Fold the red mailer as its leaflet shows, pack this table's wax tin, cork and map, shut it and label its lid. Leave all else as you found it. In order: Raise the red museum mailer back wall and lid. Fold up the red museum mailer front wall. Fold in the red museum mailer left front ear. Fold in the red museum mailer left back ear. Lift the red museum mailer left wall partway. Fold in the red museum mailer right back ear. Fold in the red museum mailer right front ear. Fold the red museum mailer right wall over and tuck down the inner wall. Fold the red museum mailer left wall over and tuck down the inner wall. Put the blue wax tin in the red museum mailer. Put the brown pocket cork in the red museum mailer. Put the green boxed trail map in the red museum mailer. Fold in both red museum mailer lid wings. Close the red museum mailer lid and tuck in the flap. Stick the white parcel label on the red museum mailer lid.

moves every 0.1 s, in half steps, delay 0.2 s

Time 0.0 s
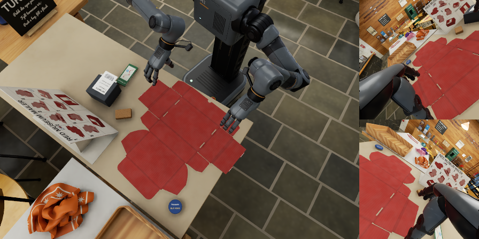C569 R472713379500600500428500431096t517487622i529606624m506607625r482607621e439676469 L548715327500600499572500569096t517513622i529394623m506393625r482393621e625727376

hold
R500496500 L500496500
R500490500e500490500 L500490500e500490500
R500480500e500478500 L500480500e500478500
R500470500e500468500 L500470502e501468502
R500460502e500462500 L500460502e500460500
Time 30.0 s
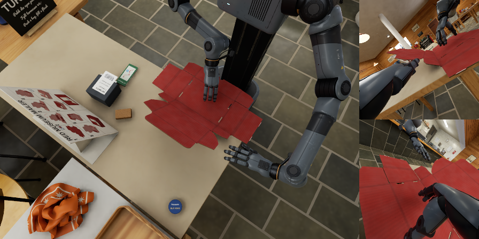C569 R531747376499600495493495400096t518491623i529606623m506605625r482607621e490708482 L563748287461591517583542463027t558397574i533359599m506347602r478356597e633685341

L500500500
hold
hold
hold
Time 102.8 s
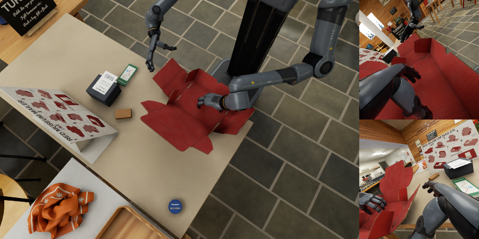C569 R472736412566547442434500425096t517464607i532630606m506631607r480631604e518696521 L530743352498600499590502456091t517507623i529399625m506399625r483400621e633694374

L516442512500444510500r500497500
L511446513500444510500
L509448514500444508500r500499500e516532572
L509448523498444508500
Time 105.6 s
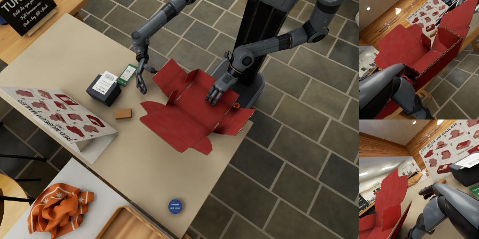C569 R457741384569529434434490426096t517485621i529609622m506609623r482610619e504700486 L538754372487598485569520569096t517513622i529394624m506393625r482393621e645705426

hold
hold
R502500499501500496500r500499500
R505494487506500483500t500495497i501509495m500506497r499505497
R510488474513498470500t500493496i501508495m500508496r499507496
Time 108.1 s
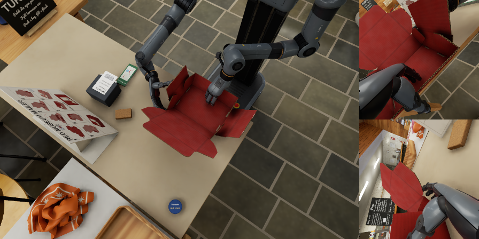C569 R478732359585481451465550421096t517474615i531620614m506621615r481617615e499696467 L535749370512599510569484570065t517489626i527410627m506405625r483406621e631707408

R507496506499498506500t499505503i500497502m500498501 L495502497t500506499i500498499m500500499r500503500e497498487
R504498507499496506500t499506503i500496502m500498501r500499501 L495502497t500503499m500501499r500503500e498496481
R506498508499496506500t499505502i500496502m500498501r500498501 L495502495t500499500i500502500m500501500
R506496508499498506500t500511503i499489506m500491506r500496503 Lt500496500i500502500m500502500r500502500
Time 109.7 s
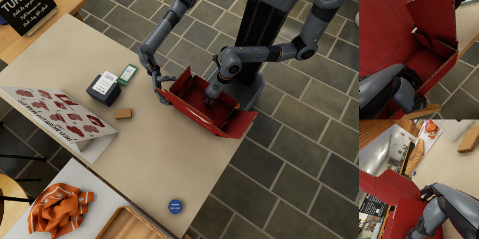C569 R484730365591496458463539416095t517495623i529605622m506608623r482608620e501698477 L532750367513599511569483570030t517473622i526429624m506424624r485425621e629707404

R510498502501500506500t500506502i500494503m500494502r500499500 Lt500513502
R506500501t499506502i499491503m500488501r500501500 Lt501508501
Rt499504502 Li500497500
Rt499503501m500492501 Li500496500
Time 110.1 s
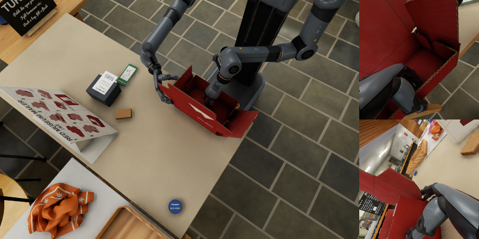C569 R485729366591501459461536415088t517498624i528600625m506604624r482609620e501699479 L532750367513599511569483570043t516486624i526427625m506425625r485424621e629707404

R500500500500500500500t500504501i500497500m500495501r500498500 L500500500500500500500t502499500
Lt502497500
Lt502496499i500497500
Rt500504500i500499500r500501500 Lt501496499
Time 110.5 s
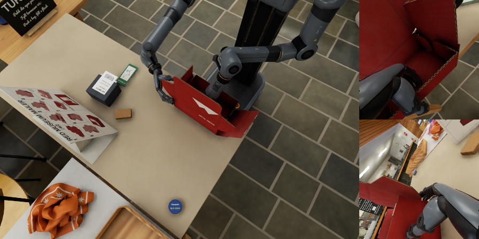C569 R485730367591501459461536415080t517500625i528595626m506599624r482609620e501699479 L532750367512599511570483570046t517487624i526425624m506425625r485424621e629707404

Rt500505500i500499500m500496500 Lt501496500
Rt500506500i500498500
R508502494507510514500t500506500i500497500m500495500r500498501 L500508500
R522504487516526537500t500507500i500496500m500495500 L502520500t500498500
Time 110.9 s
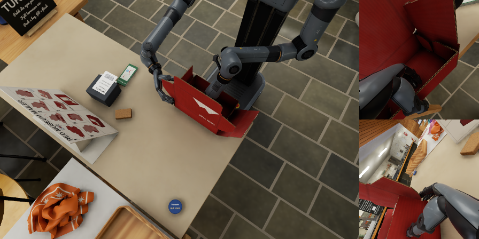C569 R485730366591503458460536416075t517504625i528593625m506598624r482610619e501699479 L532750367512599511570483570042t518483624i526424624m506425625r485424621e629707404

R530500487514532543500i500496500m500494500 L505522503502500499500i500499501
R527500492504530536500t500506500i500496500m500494500r500498501
R518506492495524528500m500493500 Lt500498500m500498500
R516510492491520527500t499506499i500496500m500493500
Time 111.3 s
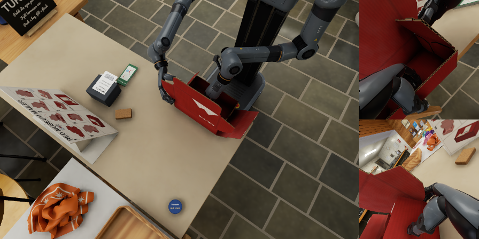C569 R489731364578527443437529428071t518507625i528591625m506597624r482608620e505701490 L532750367510599511570485570040t517482624i526425624m506426625r485424621e629707405

R516512494489516528500r500498500
R517512496485512529500t499508499i500496500m500493500r500498501 Li500497501
R515510497488508524500
R511506497495504513500i500495501r500498501
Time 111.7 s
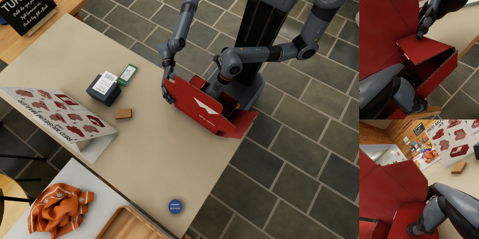C569 R491733363563536431424508435066t520509624i528590625m506595625r482606621e514704494 L531750367510599511570485570039t517481624i526426624m506425624r485424621e629707405

L505522503t501500500i500496502
Rt497501501i500497501m500495500r500501500 Lm500499501
Rt497498500i500499500m500496500 Li500495501
Li501494501
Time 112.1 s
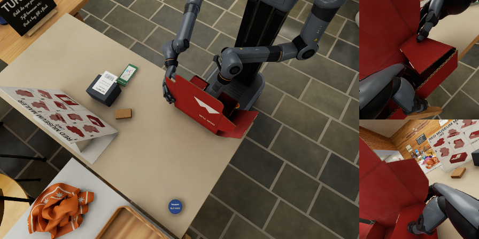C569 R491733363561537430423505436064t520511624i527590625m506594625r482604622e516704495 L531750367510599511570485570039t517481624i526427625m506424624r485424621e629707405

Rt497501500i500497500m500495500 Li501493500
R507504496i500496500r500499500e484494506
Re455482514 Lm500501500
Re443474515 Li501493501
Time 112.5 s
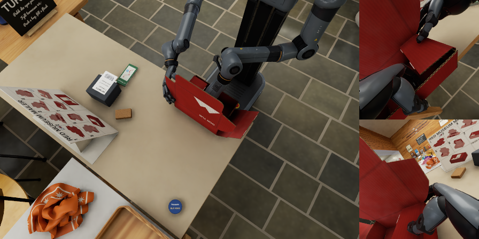C569 R491733363561537430423505436064t519511625i527589625m506594625r482605622e514704495 L531750367510599511570485570040t517481624i526427624m506424624r485424621e629707405

R507504498e446474512 Li501492501
R507504498e455478506
Rr500501500e467482502
R507504498e475486500 Li501491501m500501501
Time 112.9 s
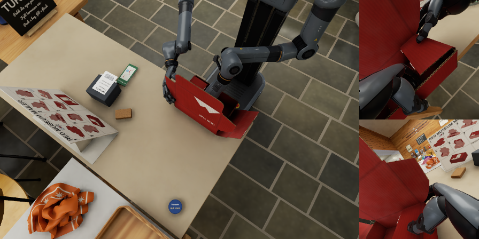C569 R491733363561537430424505436064t519511625i527589625m506594625r482605622e502698498 L531750367510599511570485570040t517481624i526426624m506424624r485424621e629707405

Re482490498 Lt500500499
Re488492497
Re492494498 Li501490501
R507504498499500504500e495498497 Lt500501500
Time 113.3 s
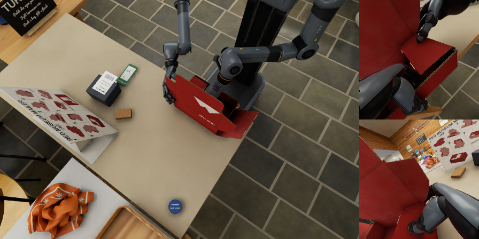C569 R491733363561537430424505436064t519511625i527589625m506594625r482606622e497695498 L531750367510599511570485570039t517481623i526426624m506425624r485424621e629707405

hold
R505504497502502500500t498500500i500499501m500496500
R502508499504510493500t498494500i500503501m500499500r500499500 Lt500500501i501489501
R500512502507516487500t498486500i501506501m500505500r500497499e528516505
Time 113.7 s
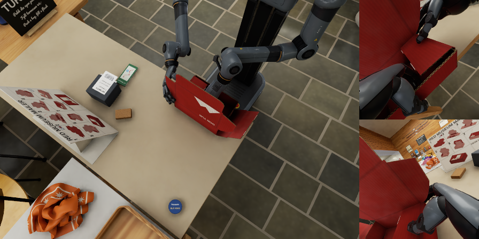C569 R491733363561537430423505436064t519511625i527589625m506594625r482606622e496694497 L531750367510599510570485570040t517482623i526426624m506425624r485424621e629707405

R495514503510520484500t498484499i501512499m500508500e532518506
R491516504510522484500t497484498m500507500r500498499e535520506 Li501489501
R493514504508522483500t497488497i501507499e538520505
R493514504510524486500t497490497 Lm500501501
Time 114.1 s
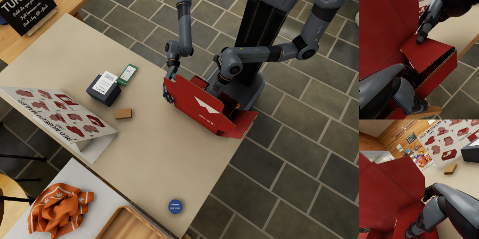C569 R490735364555534424417517447088t519496625i528600625m506601625r482603621e501698498 L532750367510599511570485570041t517482624i526425624m506424624r485424621e629707405

R493514504513528491500t497493497i500500501 Lt500499500i501489501
R492514506514534493500t496496498
R491512510514536495500 Li501488502
R493510511515536496500t496501500
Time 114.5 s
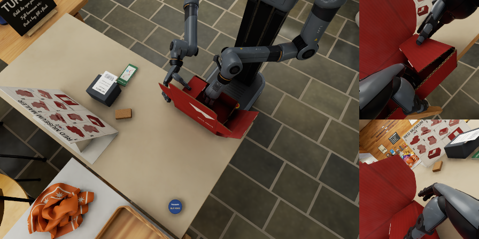C569 R488737365542536417410529467096t518486621i529602625m506603625r482602621e514703498 L532750367510599510570485570041t517482624i526425624m506424625r485424621e629707405

R497510514521534499500t497503501e577518479
R500510516525534500500t497505502e549510483
R503506515526534502500t497507502e518506486
R505506514524528502500t499505502i500498500m500497500r500495500e497502489 Li501489500m500499499
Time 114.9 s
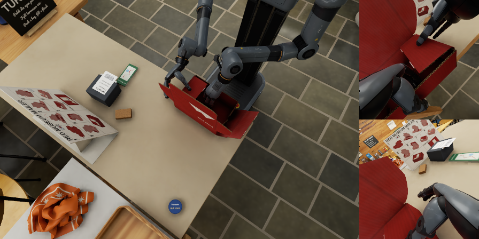C569 R487738369521548415406533495096t517485621i528601625m506603625r482602621e529707495 L532750367510599511570485570040t517481624i526425626m506425625r485424621e629707405

R507504506523510499500t500510503i499493500m500491500r501490500e482500488
R508506500523494497500t500514502i499491499m500489500r501487500e476498488
R509506498523488497500t499512501m500489499r501488500e474498488
R511506498521488497500t498510501i499494499m500496500r501494500 L504520501t500504500i501485500m500497500r500497500
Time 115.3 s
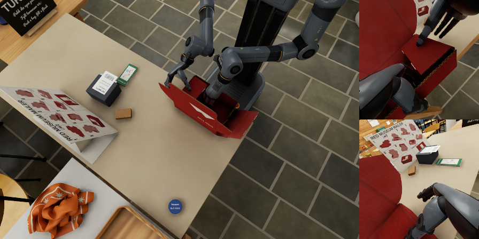C569 R489738371514561422406534509086t519491623i528593626m506595625r483593621e526707493 L532750367510599511570485570040t517481624i526425625m506425624r485424621e630707405

R509506498522486495500t497513500i500497500m500495500r500497500 L504516501t500508500i502480499m500492500r499492500
R509504498522486495500t497503500i500499500m500499500 L504510499i502479499m500493500
R511504498523486497500t496506501i500498500m500497500 L505502495i502479499m500494500
R509504498523488497500t497508501i500495500m500496500r500495500 L511494488i502483499
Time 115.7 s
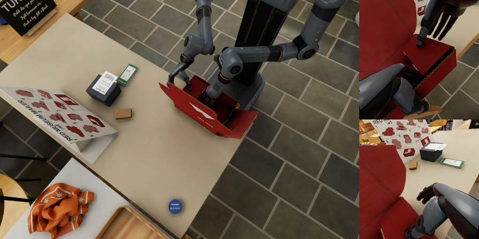C569 R492738371523571433407536506070t521502624i527588625m506588625r484587621e522707489 L532750368511599511570484570052t517487624i527418624m506419624r484418621e630707405

R507506498523496499500t497511501i500493500m500495500 L526490476m500499500
R504508501522502503500t497507500i500497500m500497500 L537486468500502498500i499506500
R503508503522504503500t497504500m500499500 L539488468497512503500i499513501
R503510503522506503500m500501500 L536492472494520507500i499513501
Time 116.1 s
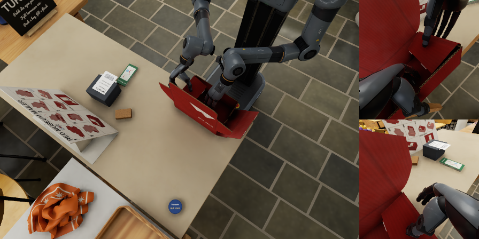C569 R494739371526580446407536509061t520506624i527582625m506584625r484582621e519706483 L537748363513599512570483569063t517489624i528403624m506416624r484417621e633707403

R501512502522506503500 L533498473494522507500i499508501
R503512503522506503500e489494471 L528498476495520505500
R505512503522506503500e476490474 L515498487497512503500
R503512505521508505500e474488471
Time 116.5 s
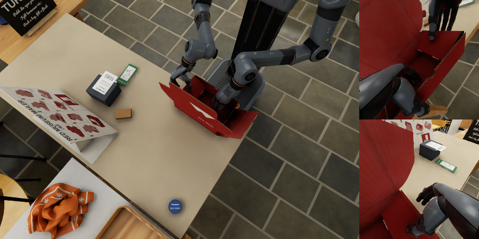C569 R494740372523587457407533519061t520507624i527583625m506585625r484582621e518706477 L544746357509599506581489558057t517490624i527416625m506416624r484417621e643704400

R504516507521514505500e487492468
R508520508521520505500e492492465
R510522509521524507500e494490464
R508522508520526511500e503490462
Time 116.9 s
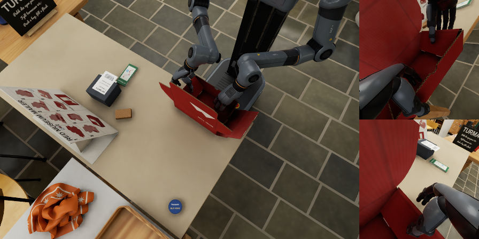C569 R496742373517593468409527533062t519506624i527583625m506585625r484582621e515704470 L545746357509599505582490557056t517490624i527417625m506416624r484417621e644704400

R508524508519526517500
R509524506518528521500t499505500i500498500m500497500r500497500
R509526506517530525500t499507500i500497500
R507522506515526522500
